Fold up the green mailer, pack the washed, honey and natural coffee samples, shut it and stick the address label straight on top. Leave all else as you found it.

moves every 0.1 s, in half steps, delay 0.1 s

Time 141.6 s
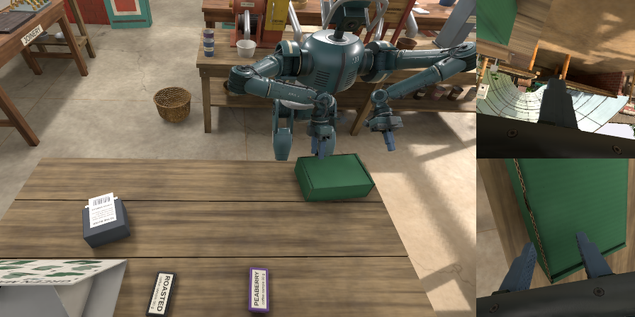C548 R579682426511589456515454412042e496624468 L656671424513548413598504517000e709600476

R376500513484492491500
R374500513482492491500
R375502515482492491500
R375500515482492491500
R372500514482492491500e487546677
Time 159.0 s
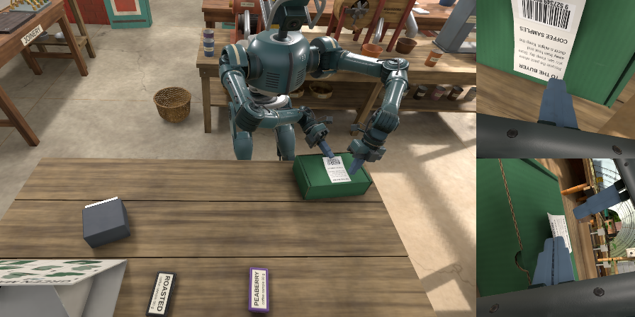C548 R599682423546529416504405469000e515640429 L607681401482597483597520513000e650619476

L486526498
L496520499
L502516500
L502518500
hold
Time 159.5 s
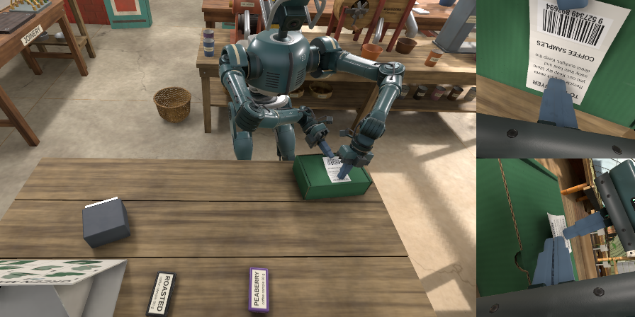C548 R599681423546529416504405469000e515640429 L604685400482597483597521513000e650621475

hold
R500502500500500500512
hold
hold
hold
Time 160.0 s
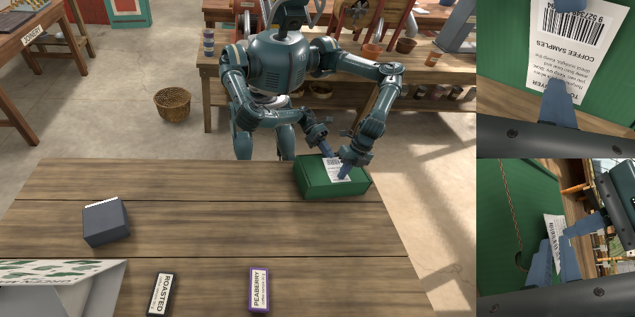C548 R599682423546529416504405470012e515640429 L604686400481597483597521513000e650621475

R498498502
R494494511 L502514500
R483488521
R473484531
R456484528e481490495 L502504500
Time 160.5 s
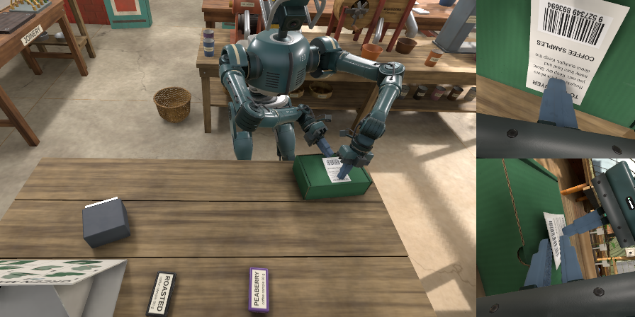C548 R597680426546529416504405470012e514640429 L604686400481597483597521513000e650621475

R440488516e464484492 L502486500
R440492506 L499476516e508478511
R454492504 L494476548
R474494502 L494494558
R490500502 L496516539
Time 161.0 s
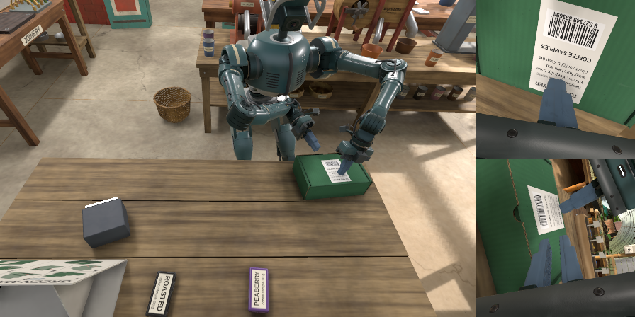C548 R584677430546529416504405469012e506637427 L603682406482597483597521513000e654617479

L498526514
L499530506
L500520502
L500514500
L500504500
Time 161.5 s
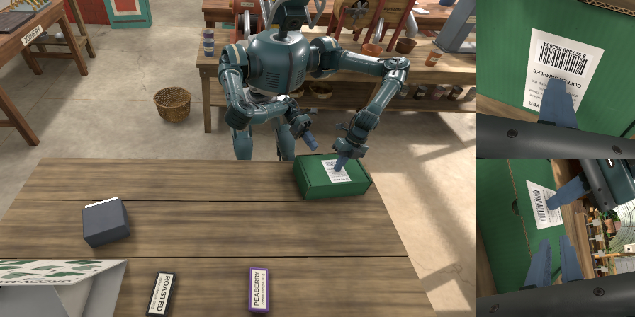C548 R583677430546529416504405470012e506637427 L603686410481597482597521513000e655618479

L500486500
R500500498 L499476518
L494476548
L493494556
L496516537
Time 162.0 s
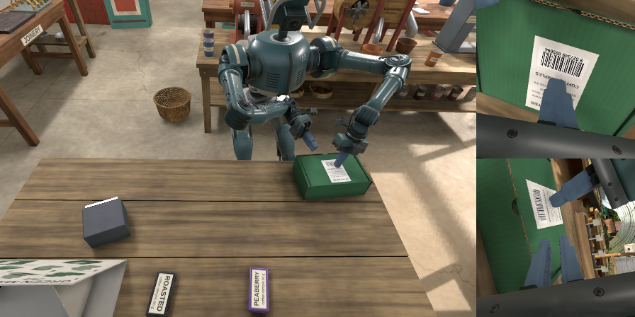C548 R583677430546529416504405470012e506637427 L602682416481597483597521513000e658615484

L499528516
L499530506
L500520500
hold
L500504500
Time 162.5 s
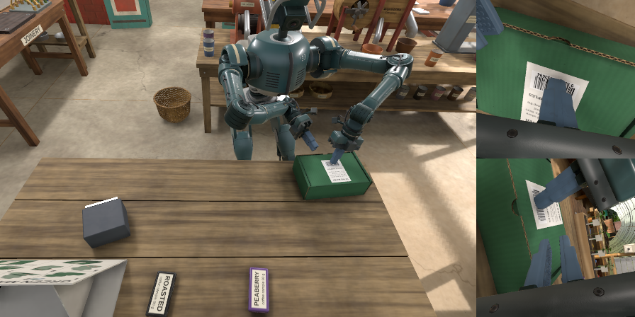C548 R583677430546529416504405470012e506637427 L601686419481597483597521513000e659617484

L500486500
L500470500
L500460498e495474505
L500470498e494480503
hold
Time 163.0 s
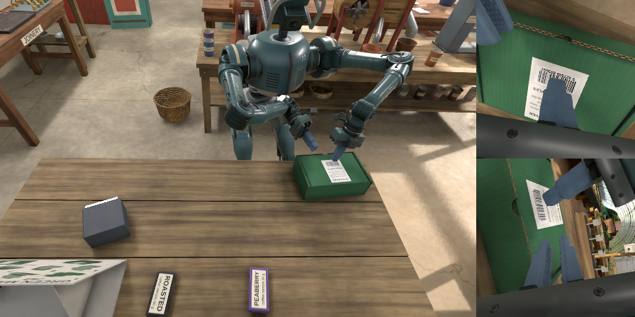C548 R583677430546529416504405470012e506637427 L602680419482597483597521513000e659613485

hold
hold
hold
L500500502
hold
hold
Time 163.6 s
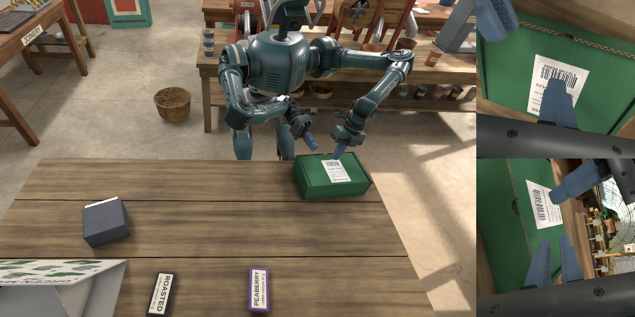C548 R583677430546529416504405470012e506637427 L601679419481597483597521513000e659613485

hold
R500490500500500500528 L515494504500498500540
R500476500 L536488510
R500456500 L568478517
R500444500 L595470522
R500452500 L612464528
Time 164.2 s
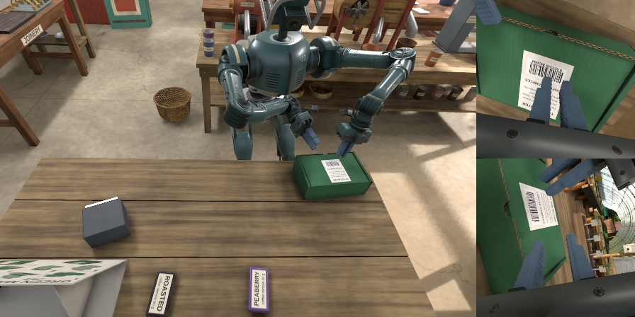C548 R583671430546529416504405469037e504633427 L611676422482597483597521514021e666613494

R500466500 L617462531
R500484500 L615462529e538502569
R500494500 L606466525e528500560
L580476519
L551486514
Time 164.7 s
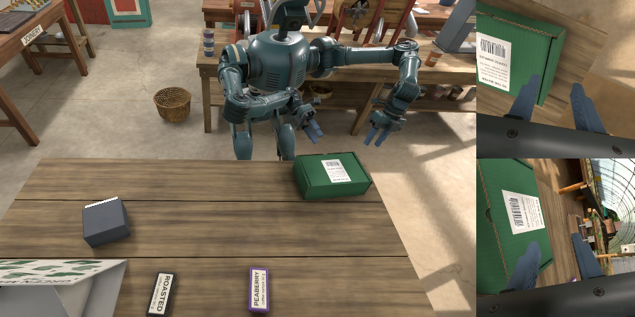C548 R583664430546529416504405469040e503630427 L640667429481597483597521514040e676614510

L523492504
hold
L500500500
hold
hold
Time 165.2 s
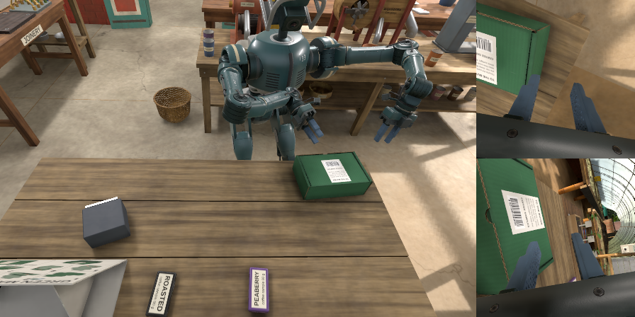C548 R583664430546529416504405470040e503630427 L645665431481597483597521514040e676615512

hold
hold
hold
hold
hold
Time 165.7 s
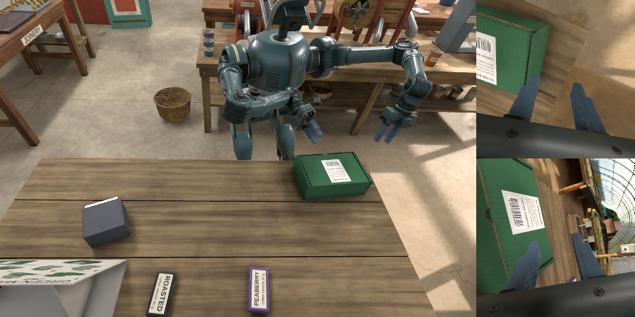C548 R583664430546529416504405470040e503630427 L645665431482597483597521514040e676615512

done
